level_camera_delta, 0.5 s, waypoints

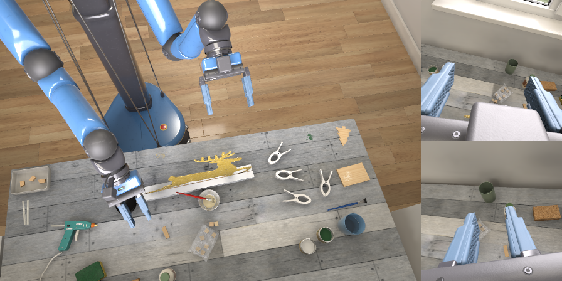R -195 802 109, 33 65 -68, -91 2 -42, 36. L 44 650 363, 21 43 -88, -97 1 -23, 94. Camera 1233, -1 92 38, 100 1 0

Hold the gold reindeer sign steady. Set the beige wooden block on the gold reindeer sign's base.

R505499501498496502500 L495498500500500500500
